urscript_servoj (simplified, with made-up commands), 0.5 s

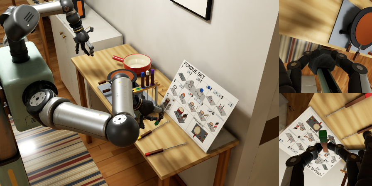R joints 116 66 -109 139 -73 -30 16, 524 -293 213, 67 -2 -75, -60 59 -55, 8, tips 0 -15 144, 23 83 143, 0 10 146, -23 82 143. L joints 138 82 -131 107 -76 15 -137, 488 425 202, 24 -24 -94, 25 -92 30, 21, tips 0 20 145, 23 -103 129, 0 -19 147, -23 -102 129. Torso joints 722. Base. Camera -68 -1207 1135, 39 71 -59, 87 -49 -1
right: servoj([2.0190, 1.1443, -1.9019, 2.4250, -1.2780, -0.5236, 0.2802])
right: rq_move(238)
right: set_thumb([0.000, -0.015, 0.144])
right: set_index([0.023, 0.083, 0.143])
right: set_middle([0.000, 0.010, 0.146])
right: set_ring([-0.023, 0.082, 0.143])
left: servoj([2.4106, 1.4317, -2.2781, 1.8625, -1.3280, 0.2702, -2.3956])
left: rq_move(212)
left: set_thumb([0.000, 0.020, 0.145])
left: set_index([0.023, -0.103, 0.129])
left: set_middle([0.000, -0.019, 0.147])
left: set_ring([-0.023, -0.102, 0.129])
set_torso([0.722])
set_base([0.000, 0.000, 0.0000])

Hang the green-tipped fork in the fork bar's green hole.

right: servoj([2.4099, 0.6842, -2.0329, 2.3985, -1.2886, -0.3230, -0.3007])
right: rq_move(255)
right: set_thumb([0.000, -0.008, 0.142])
right: set_index([0.023, 0.079, 0.144])
right: set_middle([0.000, -0.001, 0.141])
right: set_ring([-0.023, 0.078, 0.145])
left: servoj([2.4126, 1.4318, -2.2768, 1.8635, -1.3305, 0.2709, -2.3943])
left: set_thumb([0.000, 0.021, 0.145])
left: set_index([0.023, -0.102, 0.130])
left: set_middle([0.000, -0.018, 0.147])
set_torso([0.721])
